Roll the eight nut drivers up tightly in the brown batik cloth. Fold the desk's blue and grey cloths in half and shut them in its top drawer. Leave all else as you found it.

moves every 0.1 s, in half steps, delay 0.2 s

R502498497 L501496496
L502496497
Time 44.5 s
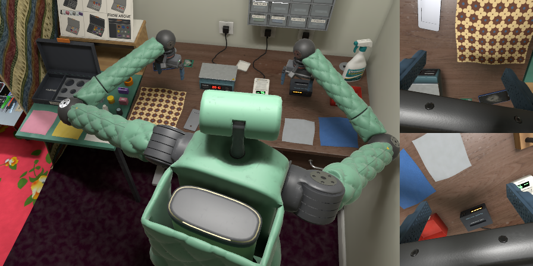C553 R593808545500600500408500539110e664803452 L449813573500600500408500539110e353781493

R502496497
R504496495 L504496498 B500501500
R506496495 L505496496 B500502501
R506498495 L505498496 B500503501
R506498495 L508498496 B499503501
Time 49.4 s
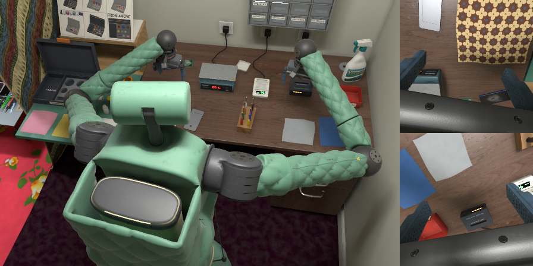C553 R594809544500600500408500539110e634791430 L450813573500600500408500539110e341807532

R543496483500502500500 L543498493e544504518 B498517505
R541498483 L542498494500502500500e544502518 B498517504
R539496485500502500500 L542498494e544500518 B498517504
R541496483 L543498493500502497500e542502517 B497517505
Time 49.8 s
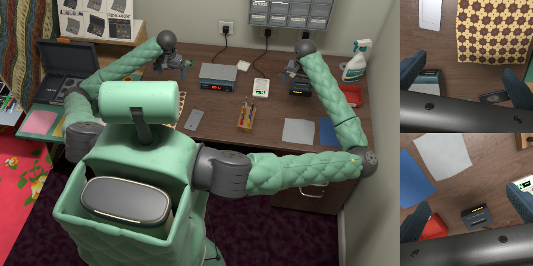C553 R594808544500600500408500539110e629788427 L450813573499600500408499539110e340807535

R539494485500502500500 L542498491500502497500e544502515 B497516505
R539494485 L539496492500502500500e544500515 B498516504
R539496485500502500500 L540496493500502500500e545500517 B498516504
R538498486 L541498496500502500500e544502515 B498516504
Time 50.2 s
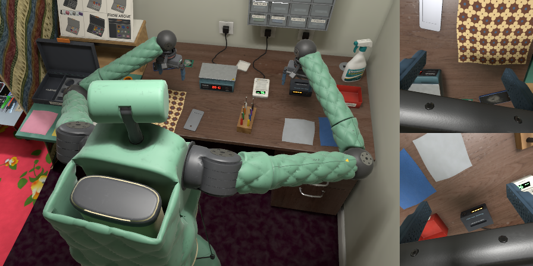C553 R594808544500600500408500539110e623785425 L450813572500600500408500539110e339807538

R536496485500502497500 L538498493e543502513 B498515505
R536496485 L538496493501502498500e542500511 B498515505
R535496484500502500500 L538498493e542500511 B498515504
R535496484 L538496493500502500500 B498515503
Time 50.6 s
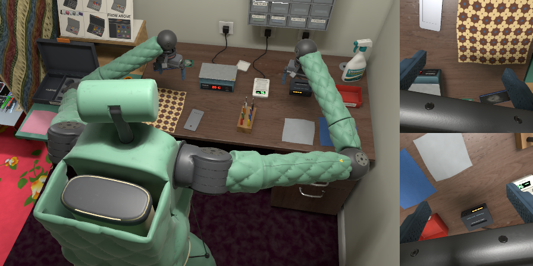C553 R594809544500600500408500539110e618783424 L450813573500600500408500539110e338807540

R534496485 L536496495500502500500 B498514504
R532496487501502498500 L535498494 B498514504
R532496487 L532498494500502500500 B498514504
R530494487500502500500 L532498494 B498513504
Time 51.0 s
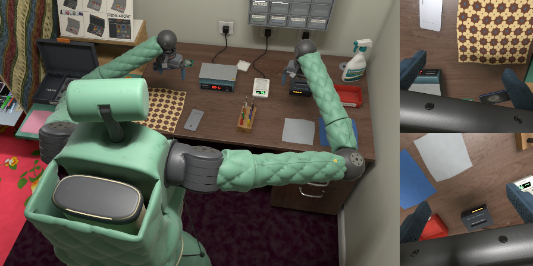C553 R594809544500600500408500539110e613780422 L450813573500600500408500539110e338807542

R530496487 L532498494 B498512503
R530496487 L532496494501502498500 B498512503
R530496487500502500500 L529496495 B498512503
R526496489 L526496495 B498512503
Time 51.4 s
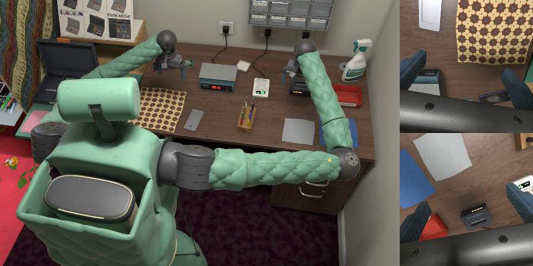C553 R594809544500600500408500539110e608778420 L450813573500600500408500539110e338807543

R526496489 L526496495 B499511503
R524496488e502494501 L525496497500502500500 B499511503
R526496489500502500500 L525498497 B498510503
R523494490 L525498494 B498509503
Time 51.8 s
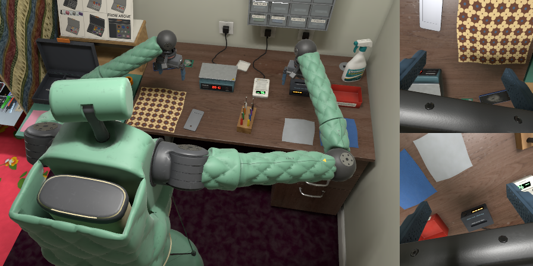C553 R594809544500600500408500539110e604776420 L450813573500600500408500539110e337807544

R518496489 L520498493 B499509503
R519496492 L519498495 B499509502
R518496493501502498500 L518498496500502500500 B499508502
R516496492 L518496496 B499507502
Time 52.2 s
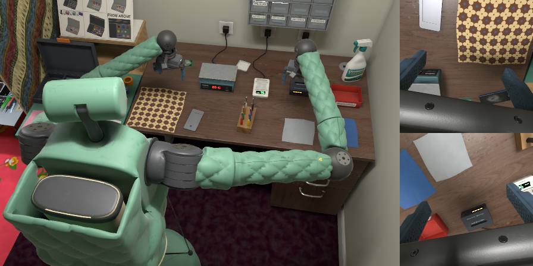C553 R594809544499600500408500539110e600774419 L450813572500600500408500539110e337807544

R514496491 L515496496 B499507502
R514496491 L515496496 B499506502
R512494494 L512496497 B499505501
R512496494 L512496497 B499505501
